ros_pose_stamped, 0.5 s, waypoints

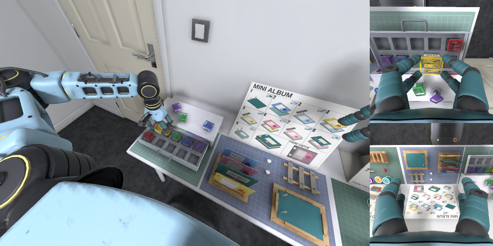R 355 -219 1232, 0 0 -100, 0 100 0, 112, tips 19 -66 131, 19 66 131, -19 66 131, -19 -66 131. L 374 290 938, 1 -1 -100, 1 100 -1, 39, tips 19 28 130, 19 -27 131, -19 -27 131, -19 27 131. Base. Head 27 52. Camera 119 35 1404, 55 28 -79, 45 -89 0
right_pose: {position: {x: 0.3552, y: -0.2193, z: 1.2321}, orientation: {x: 0.000, y: -1.000, z: 0.000, w: 0.001}}
right_gripper: {position: 0.1117}
right_thumb: {thumb_x: 0.0186, thumb_y: -0.0659, thumb_z: 0.1311}
right_index: {index_x: 0.0186, index_y: 0.0658, index_z: 0.1312}
right_middle: {middle_x: -0.0186, middle_y: 0.0658, middle_z: 0.1312}
right_ring: {ring_x: -0.0186, ring_y: -0.0657, ring_z: 0.1312}
left_pose: {position: {x: 0.3736, y: 0.2900, z: 0.9381}, orientation: {x: 0.004, y: 1.000, z: -0.004, w: 0.005}}
left_gripper: {position: 0.0387}
left_thumb: {thumb_x: 0.0193, thumb_y: 0.0275, thumb_z: 0.1304}
left_index: {index_x: 0.0186, index_y: -0.0274, index_z: 0.1307}
left_middle: {middle_x: -0.0186, middle_y: -0.0273, middle_z: 0.1309}
left_ring: {ring_x: -0.0186, ring_y: 0.0271, ring_z: 0.1307}
base: {forward: 0.0000, left: 0.0000, turn_left: 0.000}
head: {pan: 0.470, tilt: 0.908}

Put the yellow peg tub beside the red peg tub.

right_pose: {position: {x: 0.3564, y: -0.2197, z: 1.2316}, orientation: {x: 0.000, y: -1.000, z: 0.000, w: 0.000}}
right_index: {index_x: 0.0186, index_y: 0.0657, index_z: 0.1312}
right_middle: {middle_x: -0.0186, middle_y: 0.0657, middle_z: 0.1312}
left_pose: {position: {x: 0.3579, y: 0.3039, z: 0.8576}, orientation: {x: 0.004, y: 1.000, z: -0.001, w: -0.002}}
left_gripper: {position: 0.0241}
left_thumb: {thumb_x: 0.0191, thumb_y: 0.0170, thumb_z: 0.1281}
left_index: {index_x: 0.0186, index_y: -0.0089, index_z: 0.1254}
left_middle: {middle_x: -0.0186, middle_y: -0.0092, middle_z: 0.1257}
left_ring: {ring_x: -0.0186, ring_y: 0.0097, ring_z: 0.1255}
base: {forward: 0.0001, left: 0.0000, turn_left: 0.000}
